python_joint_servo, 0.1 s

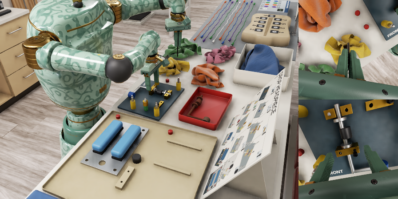R joints 98 -1 -95 100 -128 104 72, 383 80 61, 1 0 -100, -6 -100 0, 64. L joints 96 63 -68 122 -133 133 136, 426 282 180, -1 0 -100, -82 -58 1, 4. Torso joints 241. Base. Camera 881 -894 737, -39 72 -57, 90 44 -6
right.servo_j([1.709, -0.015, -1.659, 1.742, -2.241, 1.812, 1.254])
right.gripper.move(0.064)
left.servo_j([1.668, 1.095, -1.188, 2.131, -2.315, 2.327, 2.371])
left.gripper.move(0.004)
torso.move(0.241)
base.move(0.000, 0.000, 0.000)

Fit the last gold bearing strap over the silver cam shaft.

right.servo_j([1.730, 0.062, -1.655, 1.759, -2.218, 1.808, 1.196])
left.servo_j([1.669, 1.094, -1.189, 2.131, -2.316, 2.329, 2.371])
left.gripper.move(0.000)
